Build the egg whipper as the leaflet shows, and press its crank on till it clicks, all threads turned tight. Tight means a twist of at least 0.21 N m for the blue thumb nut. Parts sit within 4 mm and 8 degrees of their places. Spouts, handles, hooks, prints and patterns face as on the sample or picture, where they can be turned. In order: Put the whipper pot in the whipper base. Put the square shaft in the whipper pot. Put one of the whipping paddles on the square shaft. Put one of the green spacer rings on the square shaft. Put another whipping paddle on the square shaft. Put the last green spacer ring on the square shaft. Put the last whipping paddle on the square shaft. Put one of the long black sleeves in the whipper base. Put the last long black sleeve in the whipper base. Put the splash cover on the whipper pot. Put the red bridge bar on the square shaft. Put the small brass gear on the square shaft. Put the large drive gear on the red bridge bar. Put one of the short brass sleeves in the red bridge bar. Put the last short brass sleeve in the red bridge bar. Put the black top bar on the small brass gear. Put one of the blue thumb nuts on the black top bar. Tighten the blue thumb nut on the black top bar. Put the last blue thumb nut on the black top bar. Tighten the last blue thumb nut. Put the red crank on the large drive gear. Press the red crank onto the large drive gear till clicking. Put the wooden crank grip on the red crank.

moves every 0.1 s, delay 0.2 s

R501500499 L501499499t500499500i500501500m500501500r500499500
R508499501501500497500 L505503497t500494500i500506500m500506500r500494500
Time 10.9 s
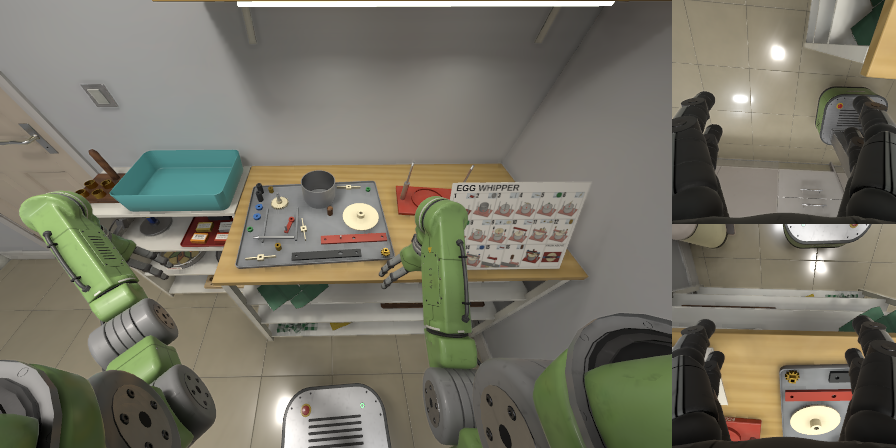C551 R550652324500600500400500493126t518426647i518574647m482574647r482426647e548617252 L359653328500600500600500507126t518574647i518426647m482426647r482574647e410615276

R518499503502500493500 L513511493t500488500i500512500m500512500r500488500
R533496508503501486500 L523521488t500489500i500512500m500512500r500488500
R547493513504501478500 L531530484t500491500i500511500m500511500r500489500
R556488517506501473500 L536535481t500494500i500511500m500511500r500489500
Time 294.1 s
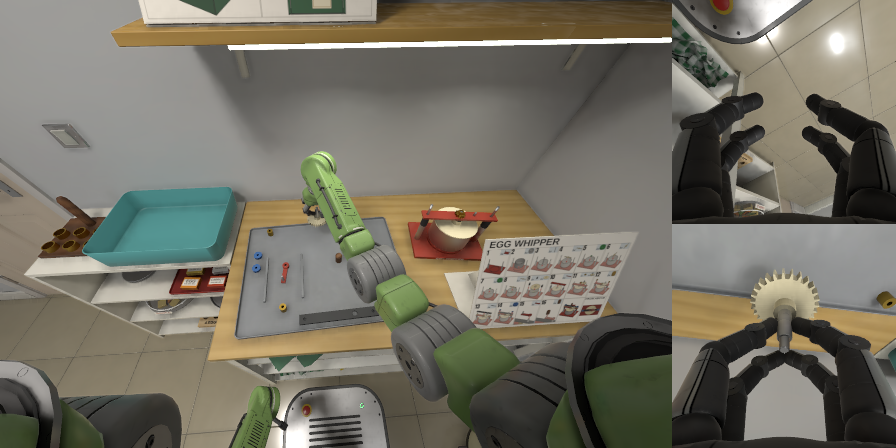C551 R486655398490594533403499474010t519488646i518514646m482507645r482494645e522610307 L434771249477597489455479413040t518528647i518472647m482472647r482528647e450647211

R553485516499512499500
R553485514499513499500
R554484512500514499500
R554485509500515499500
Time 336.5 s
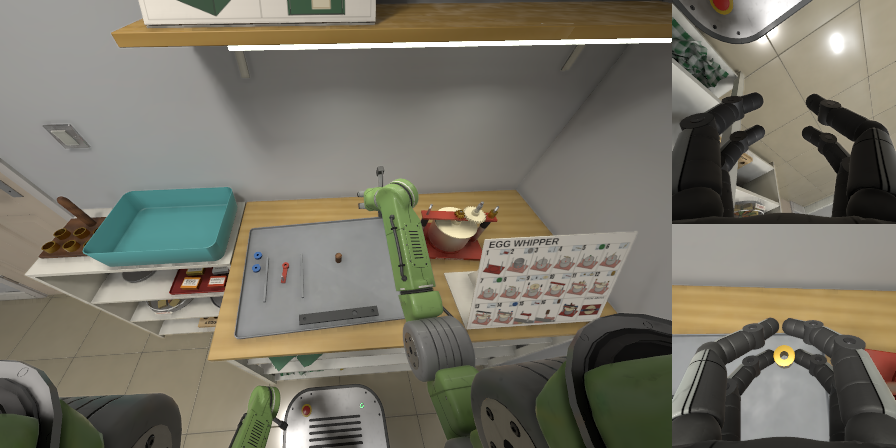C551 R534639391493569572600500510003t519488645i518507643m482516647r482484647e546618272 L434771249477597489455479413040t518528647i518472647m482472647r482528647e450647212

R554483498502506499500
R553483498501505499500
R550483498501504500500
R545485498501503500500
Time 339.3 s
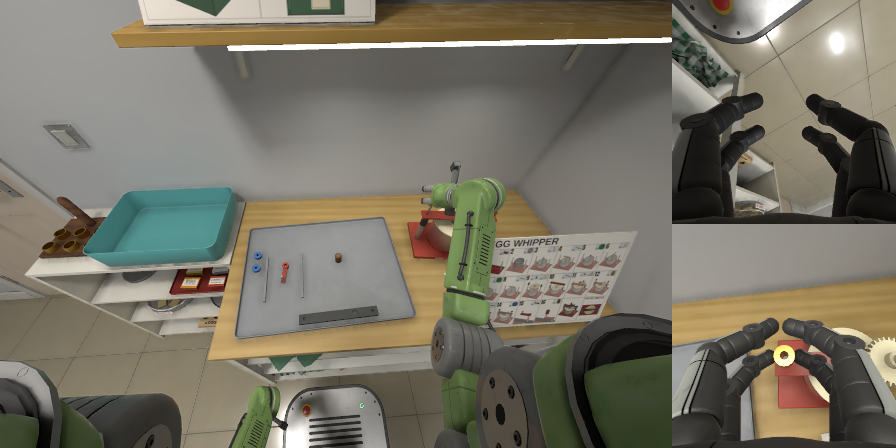C551 R577632386503567574600500495002t519488645i518507643m482516646r482484647e555616270 L433771249477597489455479413040t518528647i518472647m482472647r482528647e450647212

hold
R500499499501499500500
hold
R500501499
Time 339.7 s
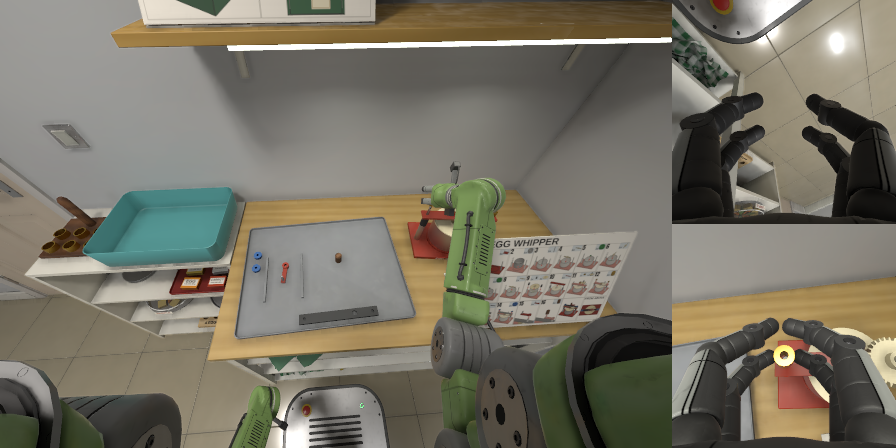C551 R577632386503567574600500496002t519488645i518507643m482516646r482484647e555616270 L433771249477597489455479413040t518528647i518472647m482472647r482528647e450647212

R500502499e500504500
R500505499e500505499
R500505499e500503499
R500500498e500500499
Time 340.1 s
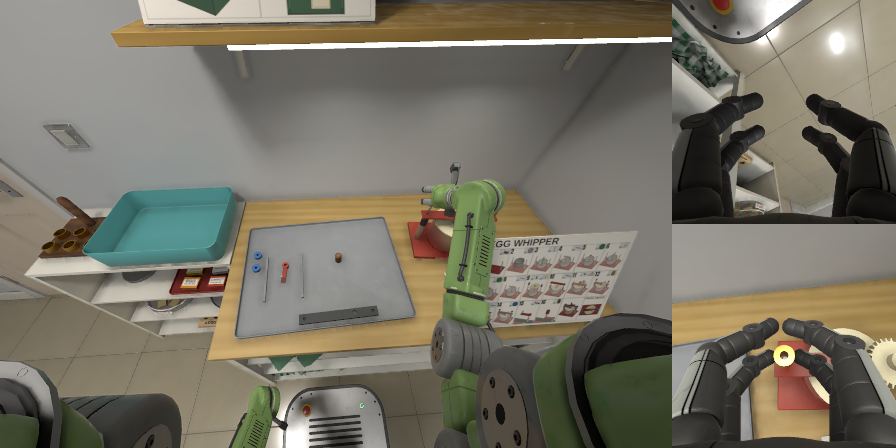C551 R578633386503567575600500496002t519488645i518507643m482516646r482484647e555617270 L433770249477597489455479413040t518528647i518472647m482472647r482528647e450647211

R500494498e500498500
R500494499e500499501
R500499499e500500500
R499503499e500502499
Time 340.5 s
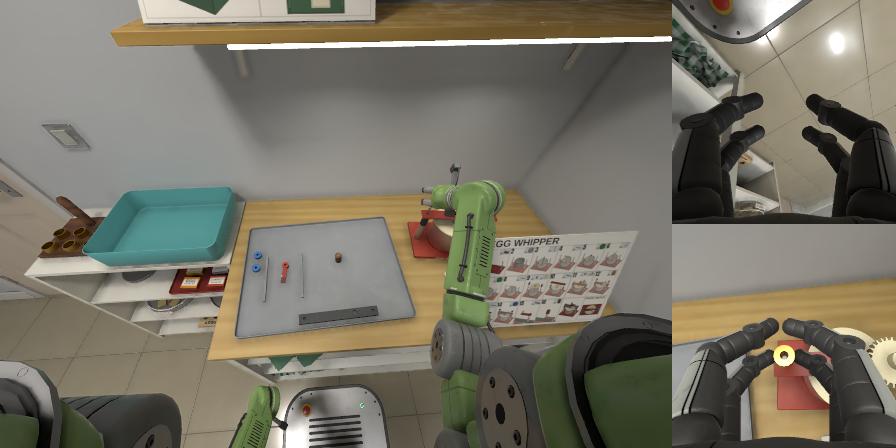C551 R578633386503566575600500496002t519488645i518507643m482516646r482484647e555617270 L433771249477597489455479413040t518528647i518472647m482472647r482528647e450647212

R500504499e499502499
R500503499e500502499
Re500500499
hold
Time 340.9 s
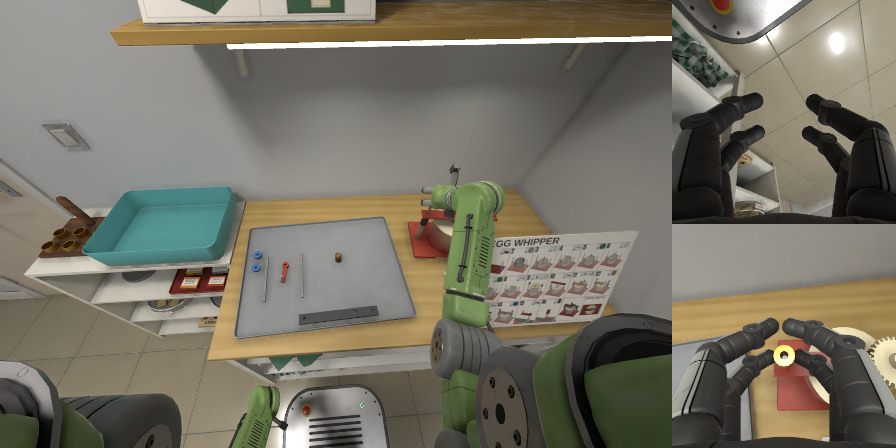C551 R578634386503567575600500496002t519488645i518507643m482516646r482484647e555618270 L433770249477597489455479413040t518528647i518472647m482472647r482528647e450647211

hold
R499508499
R499517499
R500519499
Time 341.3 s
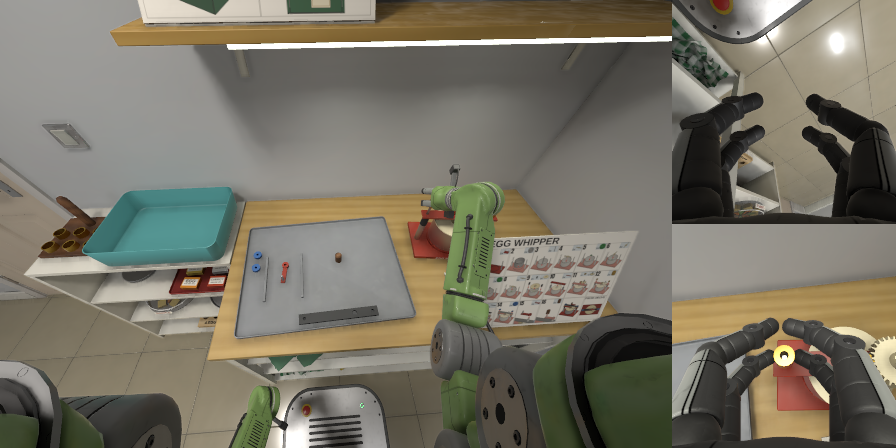C551 R578635386503566575600500496002t519488645i518507643m482516646r482484647e555618270 L433770249477597489455479413040t518528647i518472647m482472647r482528647e450647212

R500512499
R500494499
R499479499
R499490499
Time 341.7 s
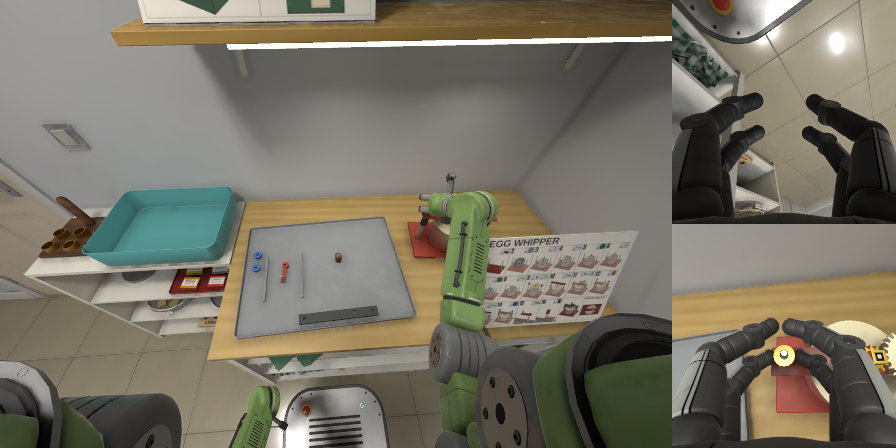C551 R578640386503567575600500496002t519488645i518507643m482516646r482484647e554619269 L433770249477597489455479413040t518528647i518472647m482472647r482528647e450647211

R499514499
R500523499
R500517499
R500508498t500498500i500504501m500494497r500506497
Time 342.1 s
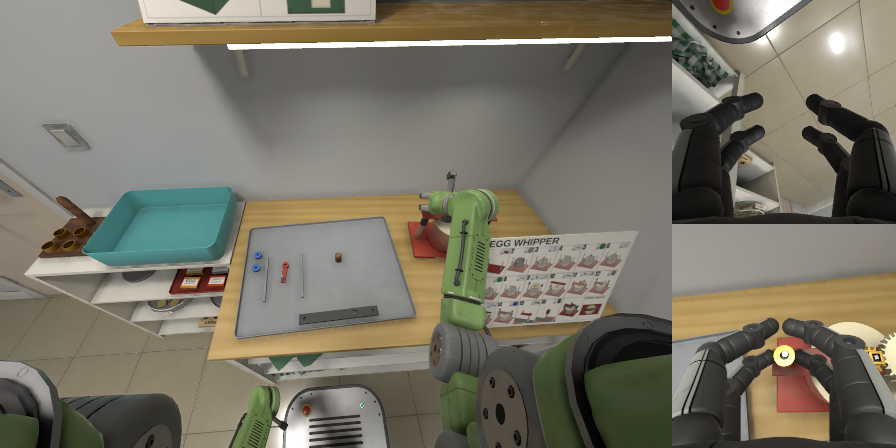C551 R578642387503567575600500496002t519488645i518507643m482516646r482484647e554620269 L433770249477597489455479413040t518528647i518472647m482472647r482528647e450647212

Rt500493501i500511502m500501499r500499499
R500499499t500490502i500515503m500506500r500494500
Rm500506501r500494500
Rm500506500r500495500
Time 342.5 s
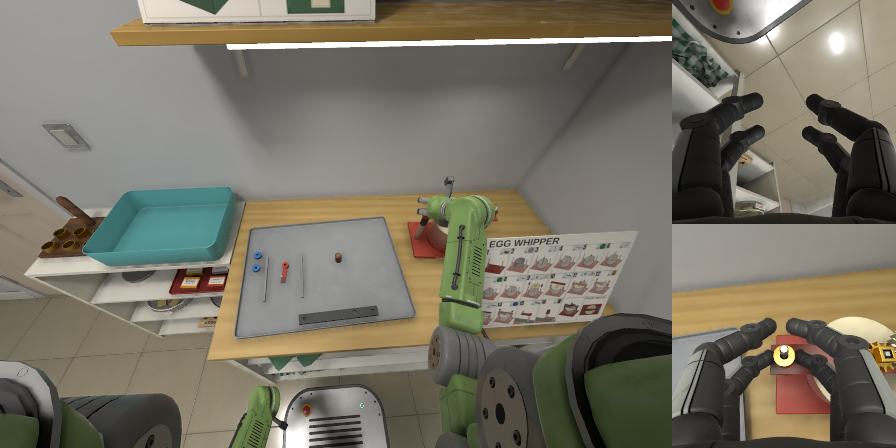C551 R578644386503566575600500496017t519482645i518515645m482518646r482482646e554621268 L433770249477597489455479413040t518528647i518472647m482472647r482528647e450647211

Rm500503500
Ri500502500m500501500r500499500
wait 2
R499490499
R499482499
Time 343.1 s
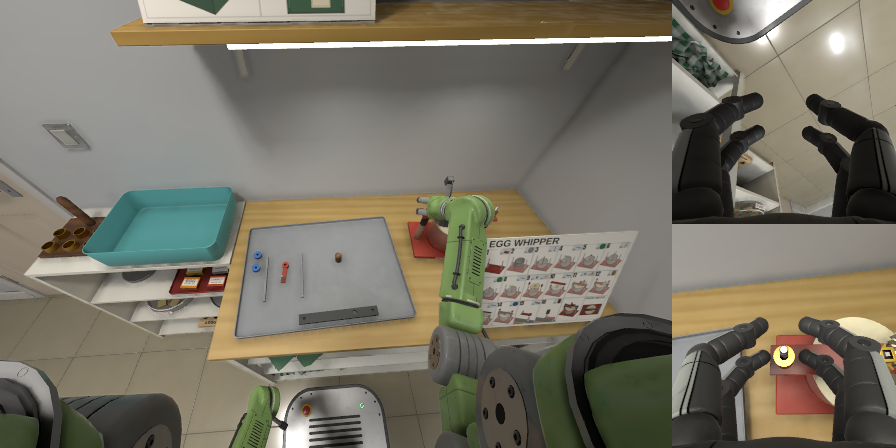C551 R578644386503567575600500496028t519478647i518522646m482523646r482477646e554621268 L433770249477597489455479413040t518528647i518472647m482472647r482528647e450647211

R500488499
R500499499
R500497499
R500488499
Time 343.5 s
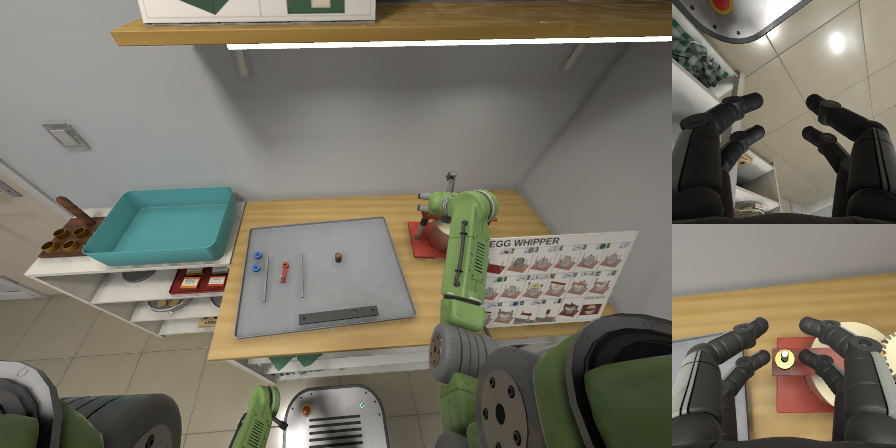C551 R578640386503567575600500496029t519478647i518523646m482523647r482477646e555620269 L433770249477597489455479413040t518528647i518472647m482472647r482528647e450647212

R500483499
R499484499
R499489499
R500496499
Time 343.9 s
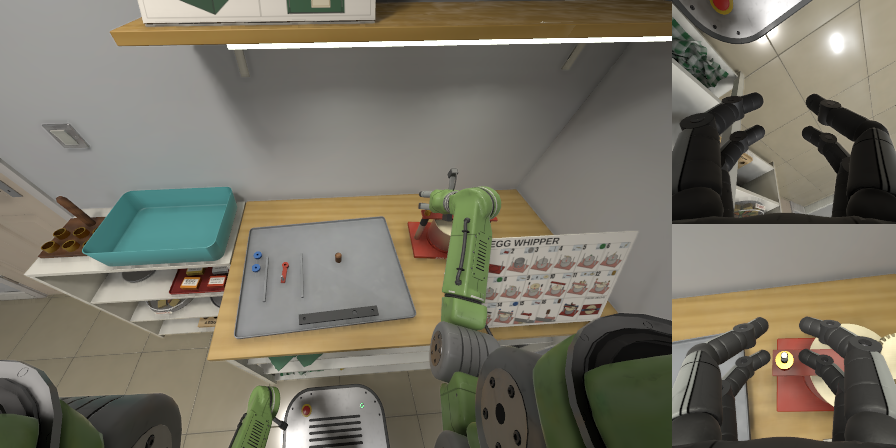C551 R578636386503566575600500496029t519478647i518523646m482523647r482477646e555618270 L433770249477597489455479413040t518528647i518472647m482472647r482528647e450647211

hold
hold
Rt500499500
Rt500492502i500507502m500507502r500493502
Rt500476505i500524505m500523505r500476505
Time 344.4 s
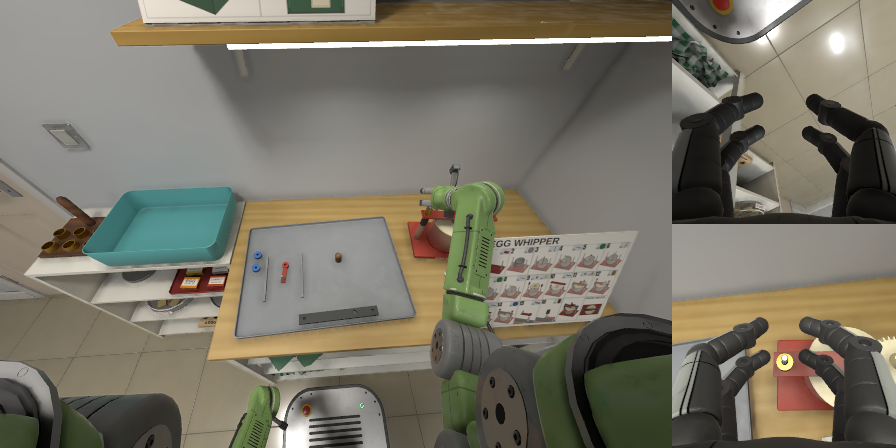C551 R578634386503567575600500496029t519478647i518523646m482523647r482477646e555617270 L433770249477597489455479413040t518528647i518472647m482472647r482528647e450647211

Rt500459503i500541503m500540503r500460503
Rt500460498i500543498m500543498r500457498
Rt500471495i500530495m500531495r500470495
Rr500484496
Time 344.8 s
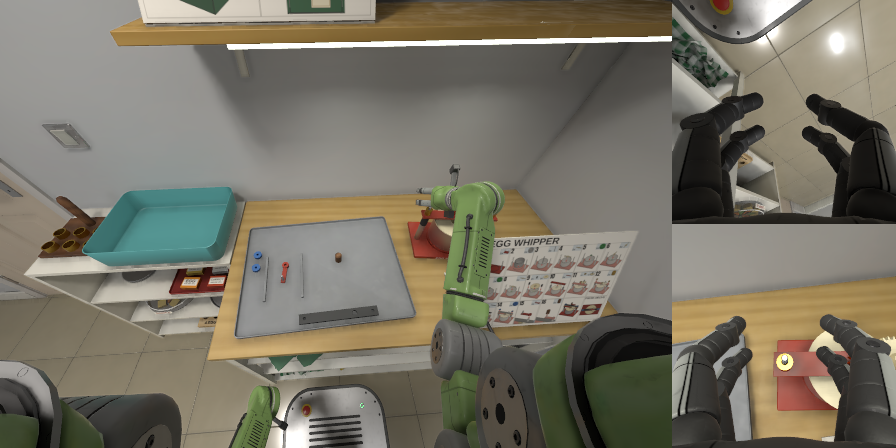C551 R578634386503567575600500496103t519440651i518559651m482558651r482442651e555617270 L433770249477597489455479413040t518528647i518472647m482472647r482528647e450647212

Ri500506498r500494498
hold
hold
R498489499499500499500t499505500i500497500m500497500r500503500
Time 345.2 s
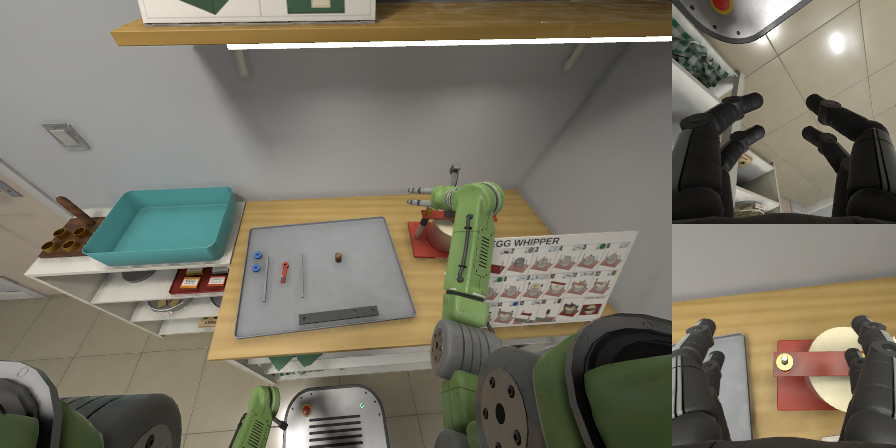C551 R578634386503567575600500496126t519426647i518574647m482574647r482426647e555617270 L433770249477597489455479413040t518528647i518472647m482472647r482528647e450647211

R494481499499499497500t499513500i500491500m500492500r500508500
R477480498498496495500i500488500m500488500r500511500e494495503
R459487496496494493500t500510500i500489500m500489500r500511500e489503504 Le500501500
R447498494494492490500t500506500i500489500m500489500r500510500e485506501
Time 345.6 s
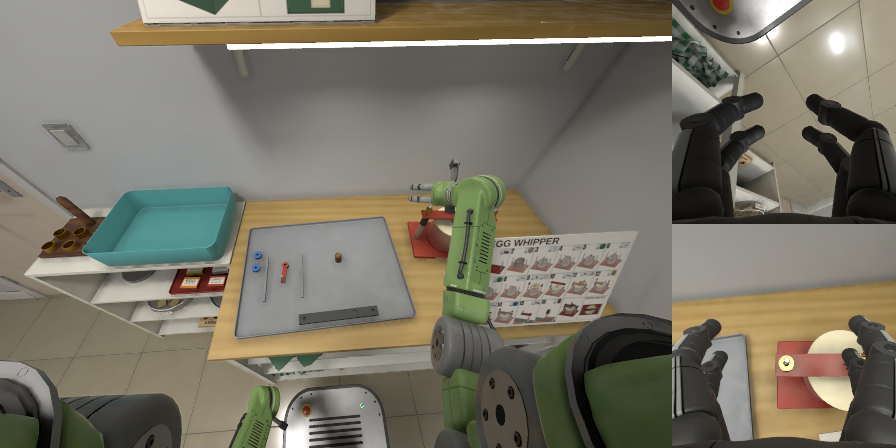C551 R574629386503568574600497499113t518437647i518566647m482566647r482434647e554615271 L433770249477597489455479413040t518528647i518472647m482472647r482528647e449647211

R443511493493490487500t500505500i500489500m500489500r500510500e483505498
R443521490491486483500t500504500i500489500m500489500r500510500e483503497
R446523488489483480500t500505500i500489500m500489500r500510500e483502499
R451525484486479478500t500506500i500495500m500496500r500509500e484500501
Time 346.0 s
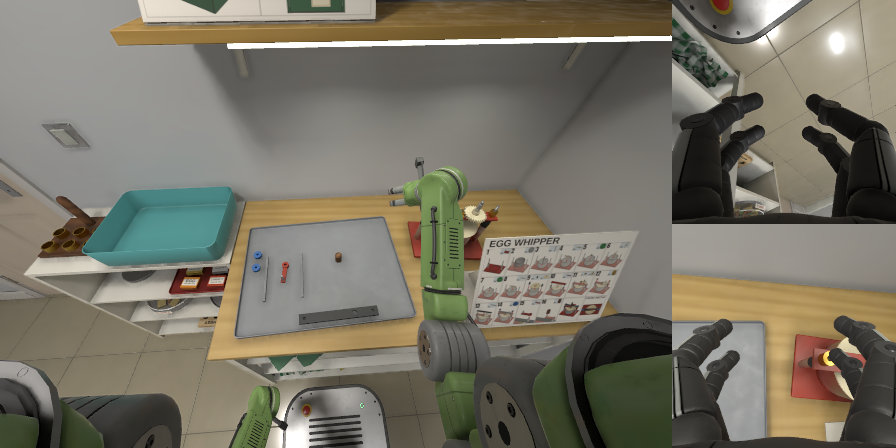C551 R552632383507574567597478514092t518444647i518552647m482553647r482446647e547617271 L434770249477597489455479413040t518528647i518472647m482472647r482528647e450647211

R457525482484476477500t500508500i500496500m500496500r500504500e485499503
R463524479483474477500t500503500i500499500m500499500r500500499e487498503
R468523477483474478500i500492500m500492500r500506500e488499503
R472522474482473479500i500499500m500499500r500502500
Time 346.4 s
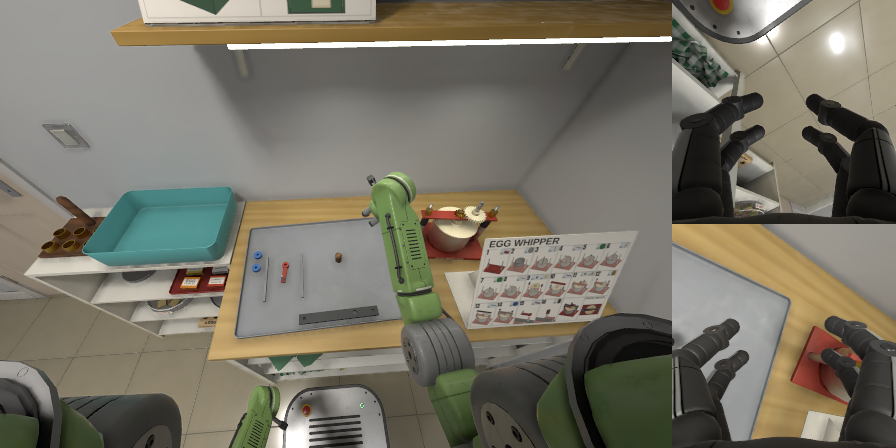C551 R533643376513583554575456550079t518452647i518546647m482547647r482453647e541617271 L434771249477597489455479413040t518528647i518472647m482472647r482528647e450647212

R475522471481473481500t500501500r500501500
R479524465481473482500t500505500i500496500m500496500r500505500
R481525459481472484500t500503500i500501500m500501500r500499500
R484527453481474486500t500502500i500498500m500497500r500502500
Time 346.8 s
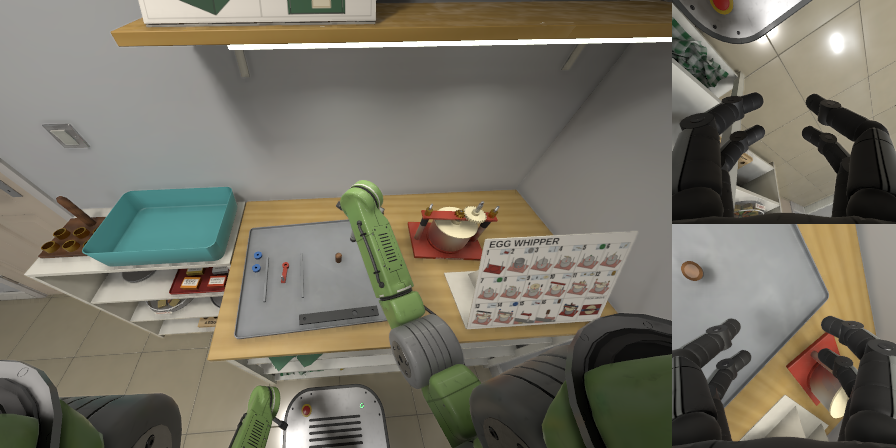C551 R523653363521590538535457583076t518452647i518544647m482544647r482456647e537617271 L434771249477597489455479413040t518528647i518472647m482472647r482528647e450647212

R487527449483477489500t500501500i500503500m500503500r500497500
R491527447486482492500
R494525447489486494500
R496523452491490496500e511507474
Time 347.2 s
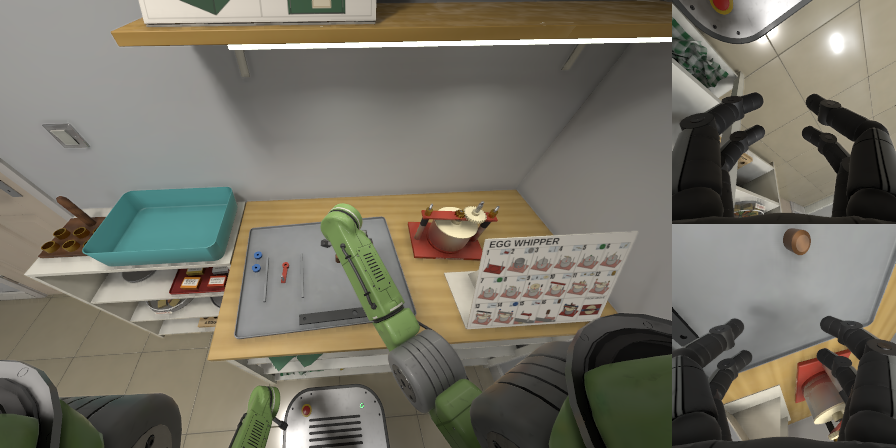C551 R517664343527593524497476597073t518455647i518544647m482544647r482456647e538619262 L434771249477597489455479413040t518528647i518472647m482472647r482528647e450647212

R497519459493493497500e510511478 Le500501500
R498514470496496499500e508509484
R499509481497498500500e506503490
R500504491e503500496
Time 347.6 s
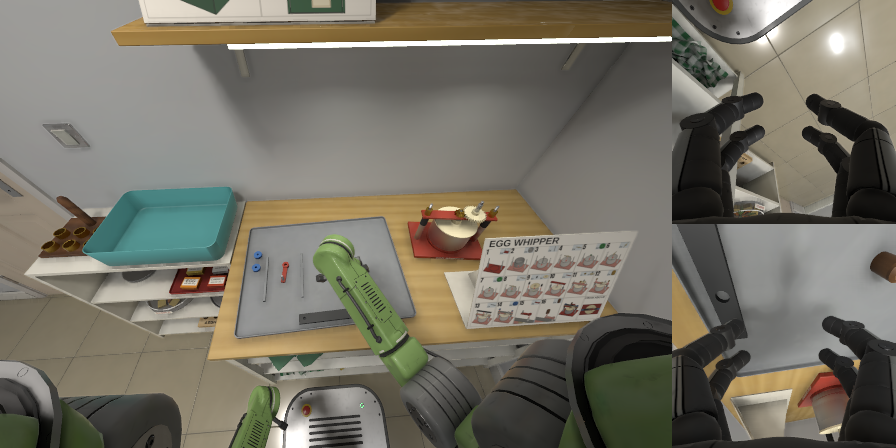C551 R516672326529594519484485598074t518455647i518545647m482545647r482455647e542623252 L434770250477597489455479413040t518528647i518472647m482472647r482528647e450647212

R500501497e500500499
hold
hold
hold
hold
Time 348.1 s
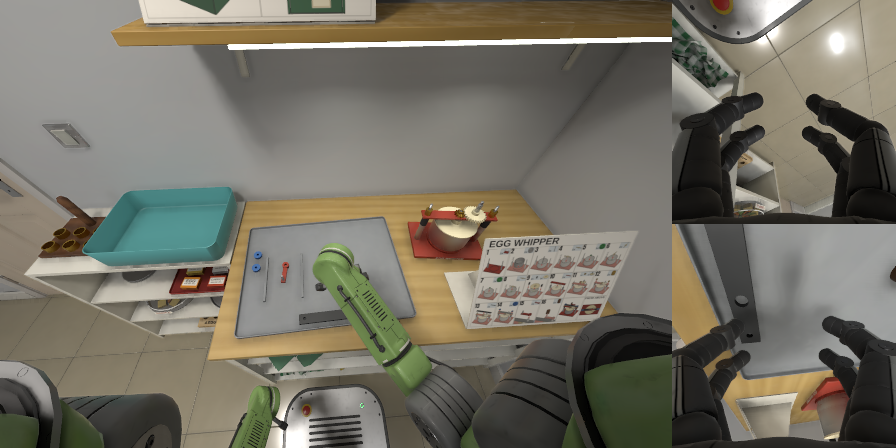C551 R516673323529594517484487598074t518455647i518545647m482545647r482455647e543623251 L434771249477597489455479413040t518528647i518472647m482472647r482528647e450647212

R501500500
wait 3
R500505500
R500511500
R501514500
R501514500
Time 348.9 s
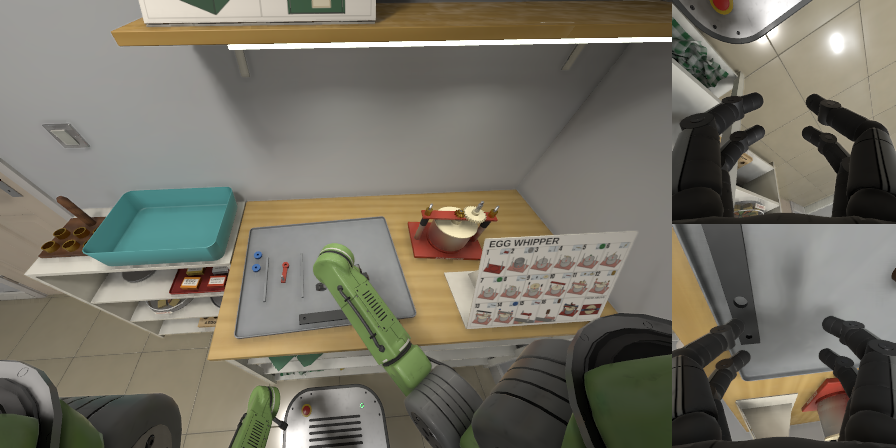C551 R516676324529594517484487598074t518455647i518545647m482545647r482455647e543624251 L434771249477597489455479413040t518528647i518472647m482472647r482528647e450647212

R500515500
R500516499
R500513499
R500510500
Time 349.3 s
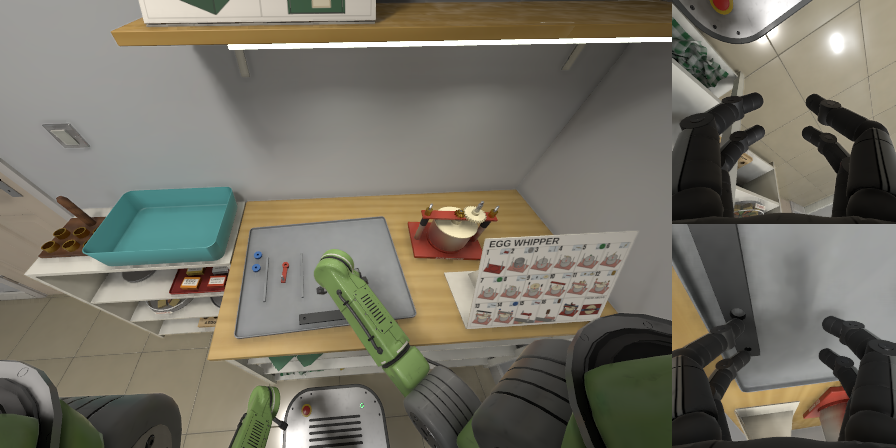C551 R516682324529594517484487598074t518455647i518545647m482545647r482455647e543626251 L434771249477597489455479413040t518528647i518472647m482472647r482528647e450647212

R500506504
R499502510
R499501514501500499500
R499501516
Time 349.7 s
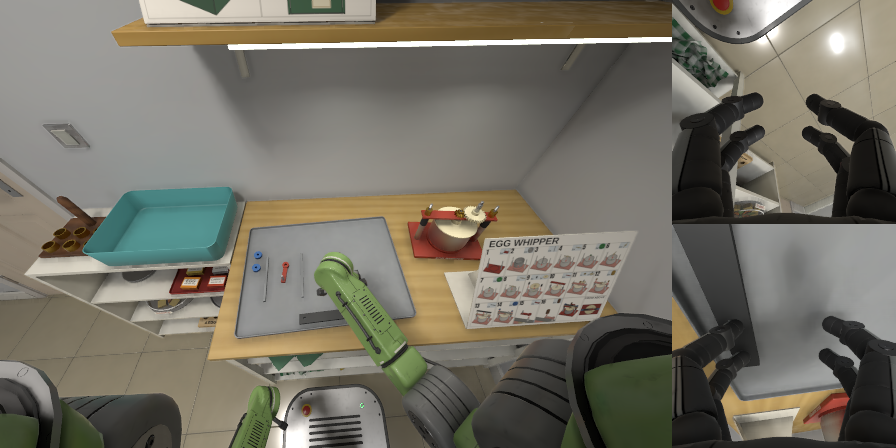C551 R515685326529594517484487598075t518453647i518545647m482545647r482455647e542627253 L434771250477597489455479413040t518528647i518472647m482472647r482528647e450647212

R499501514501500500500t501502500
R499500511t501503500
R500494506
R500489503
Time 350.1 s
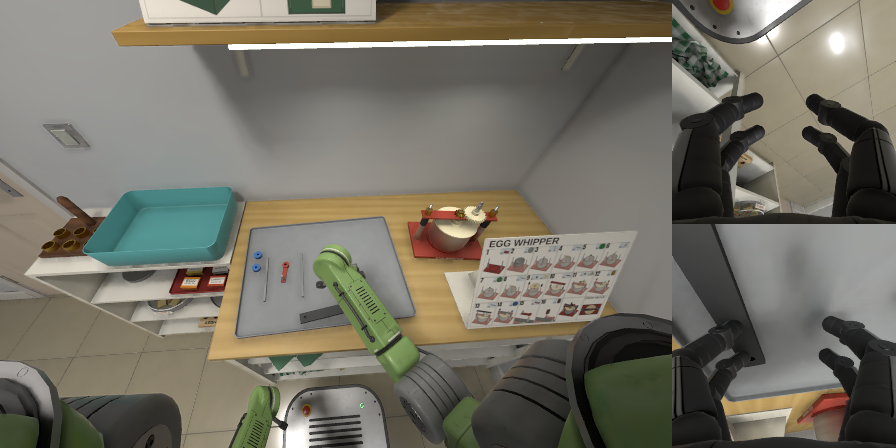C551 R515684331529594517484487598075t518453647i518545647m482545647r482455647e540627256 L434771249477597489455479413040t518528647i518472647m482472647r482528647e450647212

R500492500
R501500499t500499500
R501497499
R500490500
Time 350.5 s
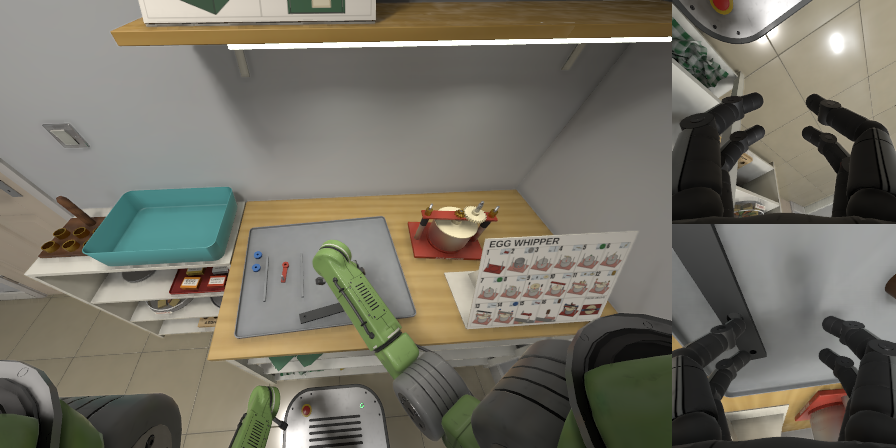C551 R515682332529594518484487598073t519456647i518545647m482545647r482455647e540626257 L434771249477597489455479413040t518528647i518472647m482472647r482528647e450647212

R500486500
R500488500
R500493499
hold
